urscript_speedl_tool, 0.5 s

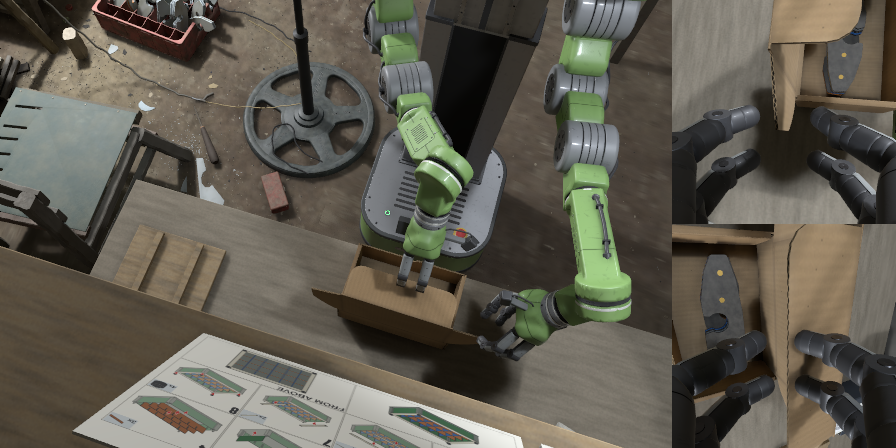R 128 1165 371, -13 90 -41, -26 -43 -86, 19, tips 19 -19 145, 18 15 145, -18 16 145, -18 -15 145. L 272 1177 269, -49 87 -2, 23 15 96, 35, tips 18 26 146, 18 -25 146, -18 -25 146, -18 26 147. Base. Camera 1400, -1 92 38, 100 2 0

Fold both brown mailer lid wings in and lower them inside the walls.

speedl(in_tool([-0.187, 0.072, -0.057, 0.25, 0.01, 0.00]), a=5) # right
rq_move(176) # right
set_thumb([0.000, 0.005, 0.001]) # right
set_index([0.000, -0.003, 0.001]) # right
set_middle([0.000, -0.005, 0.001]) # right
set_ring([0.000, 0.004, 0.001]) # right
speedl(in_tool([0.000, -0.001, 0.000, 0.00, 0.00, 0.00]), a=5) # left
rq_move(184) # left
set_thumb([0.000, 0.000, 0.000]) # left
set_index([0.000, 0.000, 0.000]) # left
set_middle([0.000, 0.000, 0.000]) # left
set_ring([0.000, 0.000, 0.000]) # left
set_base([0.000, 0.000, 0.000])
